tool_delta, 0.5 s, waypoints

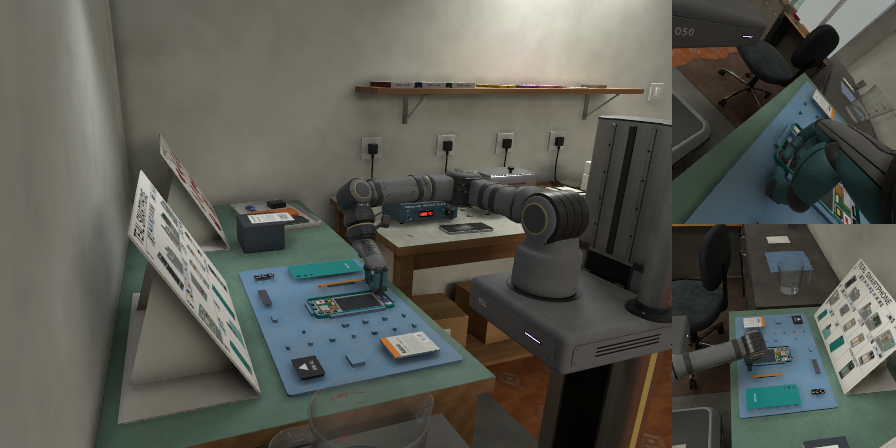R 88 446 943, -2 100 4, 33 4 -94, 4, tips 15 26 90, 16 49 87, 5 36 62. Base. Camera 452, 0 30 95, 100 -1 0

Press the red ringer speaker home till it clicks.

R500498499502500500506t500500500i497512511m500500500 B500500500
